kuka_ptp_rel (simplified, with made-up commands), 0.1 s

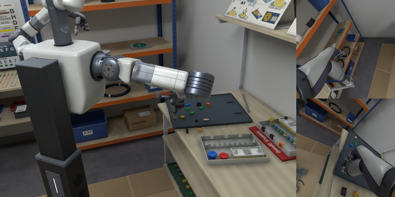R joints -14 85 -22 121 50 -28 24, 404 -351 61, 0 0 -100, 91 42 0, 2, tips 14 34 124, 16 59 125, 7 44 69, -10 40 61, -21 40 55. L joints 96 57 -59 103 75 -98 40, 551 296 464, 0 0 -100, -100 0 0, 96, tips 15 12 123, 21 -106 124, 4 -106 125, -13 -107 122, -28 -104 102. Torso joints 766. Base. Camera -817 -796 814, 81 40 -44, 41 -91 -6

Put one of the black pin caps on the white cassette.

R: PTP_REL {A1 3.92, A2 6.08, A3 -6.79, A4 -0.31, A5 -1.01, A6 6.13, A7 4.31}
R: GRIP(0.0)
R: SET_middle({middle_x 0.0, middle_y 0.0, middle_z -0.9})
L: PTP_REL {A1 0.10, A2 -0.10, A3 0.02, A4 -0.01, A5 0.01, A6 -0.13, A7 0.06}
